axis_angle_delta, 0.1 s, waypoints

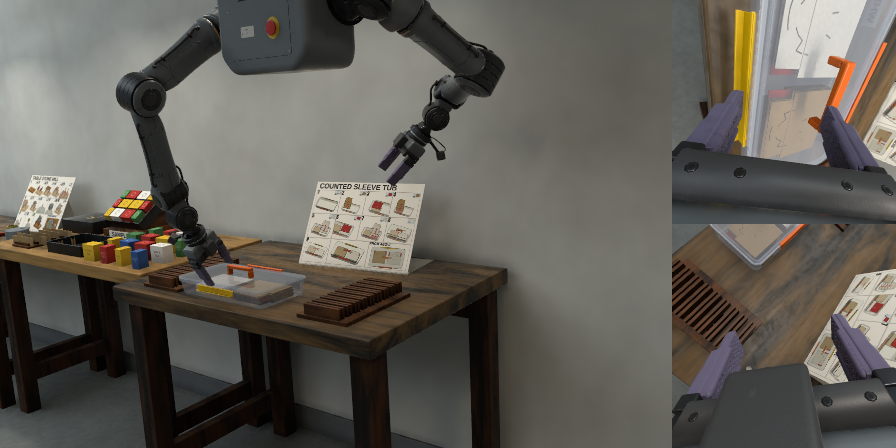R 389 71 1141, -39 56 -74, 53 79 32, 94. L -11 381 895, 52 6 -85, 85 11 52, 80. Base. Camera -1108 -1337 1398, 66 73 -19, 73 -68 -6

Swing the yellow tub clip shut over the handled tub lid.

right position: 0.1 0.0 0.1
left position: -2.0 -0.3 -2.2; rotation: 0.15 -0.99 0.00 8.0
base: 0.0 0.0 0.0
